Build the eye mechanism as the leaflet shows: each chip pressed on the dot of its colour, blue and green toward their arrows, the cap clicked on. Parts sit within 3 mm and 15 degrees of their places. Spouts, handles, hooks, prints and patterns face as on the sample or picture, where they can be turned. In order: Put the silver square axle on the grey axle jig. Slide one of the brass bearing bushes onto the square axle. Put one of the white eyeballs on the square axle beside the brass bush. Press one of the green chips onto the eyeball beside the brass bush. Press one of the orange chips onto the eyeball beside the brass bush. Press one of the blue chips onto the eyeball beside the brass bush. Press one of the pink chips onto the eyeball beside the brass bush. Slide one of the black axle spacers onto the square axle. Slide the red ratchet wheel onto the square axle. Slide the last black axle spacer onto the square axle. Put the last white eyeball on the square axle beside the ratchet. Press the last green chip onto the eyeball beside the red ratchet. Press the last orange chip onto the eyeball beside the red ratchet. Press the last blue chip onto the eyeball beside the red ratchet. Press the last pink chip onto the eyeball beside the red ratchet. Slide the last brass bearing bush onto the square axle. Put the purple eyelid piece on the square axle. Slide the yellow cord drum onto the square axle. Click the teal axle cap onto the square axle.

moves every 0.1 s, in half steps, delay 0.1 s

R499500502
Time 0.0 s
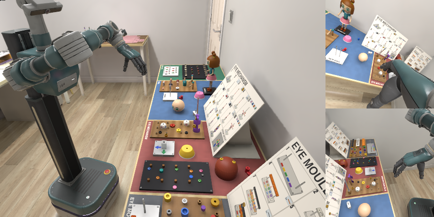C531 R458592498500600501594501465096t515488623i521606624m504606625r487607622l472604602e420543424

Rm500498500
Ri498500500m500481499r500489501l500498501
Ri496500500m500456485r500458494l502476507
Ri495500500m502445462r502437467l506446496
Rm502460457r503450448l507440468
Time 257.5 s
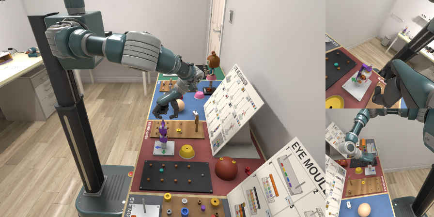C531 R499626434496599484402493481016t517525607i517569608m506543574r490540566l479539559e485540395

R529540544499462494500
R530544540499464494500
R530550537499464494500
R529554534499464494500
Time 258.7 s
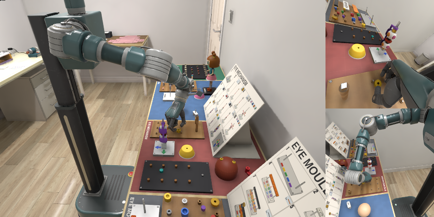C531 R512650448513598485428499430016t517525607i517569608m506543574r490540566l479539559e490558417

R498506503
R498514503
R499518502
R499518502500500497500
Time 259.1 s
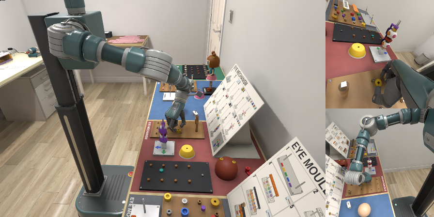C531 R512652448513598485428499431016t517525607i517569608m506543574r490540566l479539559e490560418

R497514500
R497510500
R499504502
hold
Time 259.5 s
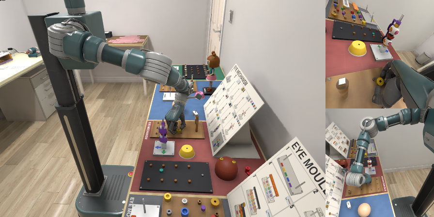C531 R512655448515598485428500431016t517525607i517569608m506543574r490540566l479539559e490561418

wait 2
Rt500505500i500495500
hold
Ri501495500
R497502500i501495500
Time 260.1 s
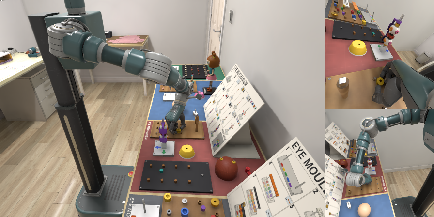C531 R512655448515598485428500431010t518529607i518565608m506543574r490540566l479539559e490561418

Rt499500500i500497500
Rt500499499i500498499m500500499
Rt500502498i500497498m500500497r500500497l500500498
Rt501503498i501496498
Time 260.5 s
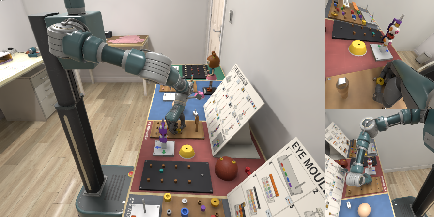C531 R512655448515598485428500431009t517529606i518563607m506543573r490540565l479539559e490561418

Rt501505498i501495498m500500497r500500497l501500497
Rt500504499m500500497r500500497
Rm500500497r500500497l501501498
Rt500502499m500500497r500500497l500500498
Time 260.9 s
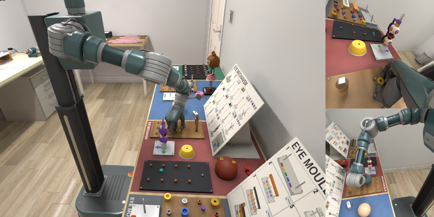C531 R512655448514598485428500431008t518530606i518563607m506543569r490540562l479539556e490561418

R499500502t500503499m500500497r500500497l500500498
R497486500t500504498i501494498m500500497l500500498
R496462499m501500497r500501498l500501498
R489436492497500500500t500503498i501495498r500501498l500501498
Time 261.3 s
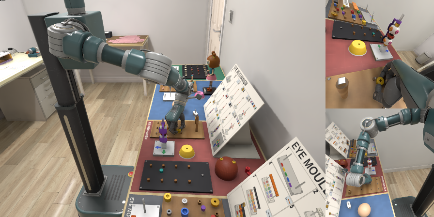C531 R512653448514598485428500431008t518531606i518563608m506543566r490540559l479540553e490559417

R480416483t500501499i500496499m500501499
R473404472497502500500i500497499m500501501r499502500l500500501e499436452
R466402465497506500500i500496499r499501501
R463406460497510500500
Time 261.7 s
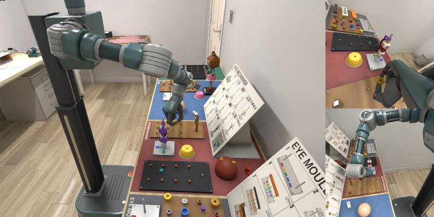C531 R508636443514598483428499431008t518530606i518563608m507544565r490542558l478541552e489547406

R459412454497514500500t500502499i501495498
R458420446497520500500t500503499m500500499r500501499l500501499
R458432436500526500500i501494497r500501498e459456424
R463452432502532501500t500504498m500501498l500501498e455466426
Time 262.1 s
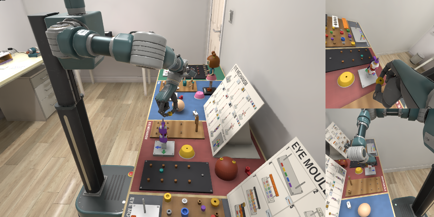C531 R498616430512597480419499442008t518530606i518563608m507544565r490542557l478542552e482536390

R474474435502536501500
R484494451502534501500r500501499
R493504470502526501500t500502499i501496498
R497508488502516501500t500500499i501497499m500499501r500500501l501499501
